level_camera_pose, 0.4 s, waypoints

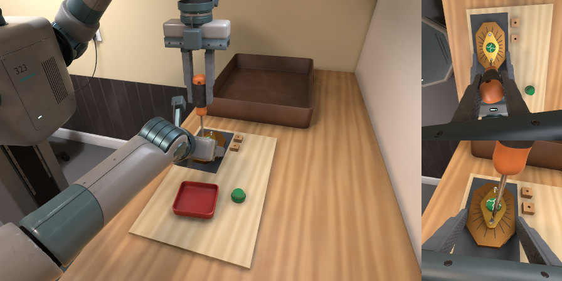R -29 427 561, 24 63 74, 95 0 -31, 88. L -31 267 551, 0 100 1, 97 0 -23, 33. Base. Camera 1256, -1 58 81, 100 2 0
R493607390524563574595500469088 L492567388500600501597500477033 B500500500

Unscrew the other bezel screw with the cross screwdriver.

R493607390524563574595500469078 L492565388500600501581500441000
